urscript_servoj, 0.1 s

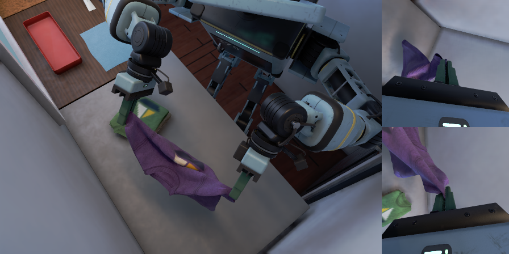R joints 153 20 -93 81 -101 81 -28, 654 -86 1177, 70 0 -71, 71 -1 70, 4. L joints 142 40 -78 88 72 -86 -44, 660 240 1172, 70 0 -71, 71 -1 70, 4. Torso joints 347. Base. Camera 847 218 1827, -37 -21 -90, -54 84 2
servoj([2.6640, 0.3560, -1.6169, 1.4173, -1.7661, 1.4109, -0.4823]) # right
rq_move(247) # right
servoj([2.4754, 0.6983, -1.3564, 1.5404, 1.2545, -1.5013, -0.7597]) # left
rq_move(246) # left
set_torso([0.347])
set_base([0.000, 0.000, 0.0000])

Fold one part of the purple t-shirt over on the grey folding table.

servoj([2.6596, 0.3699, -1.6194, 1.4335, -1.7713, 1.4068, -0.4786]) # right
rq_move(243) # right
servoj([2.4688, 0.7107, -1.3558, 1.5497, 1.2512, -1.4956, -0.7624]) # left
rq_move(255) # left
set_base([0.000, 0.000, -0.0001])
